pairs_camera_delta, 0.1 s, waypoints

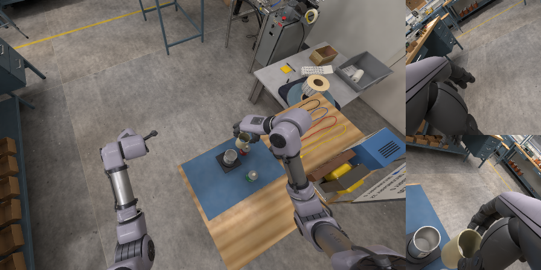R 168 11 676, 0 42 91, -85 -47 22, 43, tips 14 17 124, 23 75 125, 5 75 125, -12 42 56, -28 40 51. L -294 31 762, 0 35 94, 74 63 -23, 96, tips 15 12 123, 26 -105 124, 5 -106 125, -16 -106 122, -40 -102 103. Base. Camera 826, 0 -43 -90

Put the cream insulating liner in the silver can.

R: position x=-32 y=+30 z=-11 rotation rx=-0.1 ry=-0.5 rz=+0.0 grip=-15 thumb thumb_x=+1 thumb_y=+9 thumb_z=-2 index index_x=+0 index_y=-5 index_z=-1 middle middle_x=+0 middle_y=-5 middle_z=-1 ring ring_x=+0 ring_y=+1 ring_z=-1 little little_x=+0 little_y=+0 little_z=+0 | L: position x=+0 y=+0 z=+0 rotation rx=+0.1 ry=+0.0 rz=+0.0 | base forward=+0 left=+0 turn_left=+0.0
